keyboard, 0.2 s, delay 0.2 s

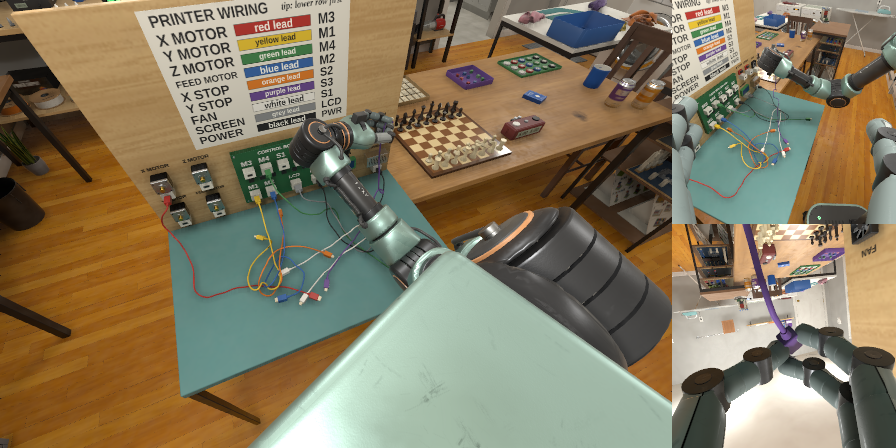R 123 406 618, 71 26 65, -65 -10 75, 0, tips 0 -5 142, 12 16 148, -12 2 141. L -351 194 113, 70 29 65, 68 -1 -73, 126, tips 0 75 145, 12 -74 147, -12 -74 147. Base. Camera 746, 0 79 62, 100 0 0

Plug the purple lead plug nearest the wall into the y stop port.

R> d1 w1 L> d1 w1 B 21 -14 -1.3
